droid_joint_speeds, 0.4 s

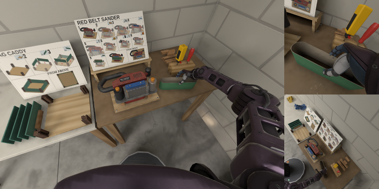R joints 66 41 -88 54 107 -30 0, 636 -233 75, -2 37 -93, 100 7 0, 47, tips 13 9 104, 20 68 105, 5 68 105, -8 34 51, -18 33 46. Torso joints 723. Base. Head 2 56. Camera 123 0 633, 56 2 -83, 4 -100 0

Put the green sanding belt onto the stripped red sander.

[0.18, 0.13, -0.08, 0.25, -0.16, -0.08, 0.29, 0.58, -0.001, -0.008, 0.001, 0.001, 0.006, 0.001, 0.000, 0.005, 0.001, 0.000, 0.000, 0.000, -0.001, 0.003, 0.000, 0.000, 0.000, 0.000, 0.000, 0.00, 0.00]
